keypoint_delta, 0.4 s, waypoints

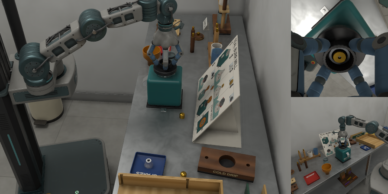R 56 851 1265, 0 100 0, -2 0 -100, 51, tips 0 -35 156, 35 0 156, 0 35 157, -35 0 157. Base. Camera 1057, -2 64 77, 100 3 0

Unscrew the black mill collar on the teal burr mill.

R500499500458499467543499533t500521491i466500483m500466483r534500483 B500500500
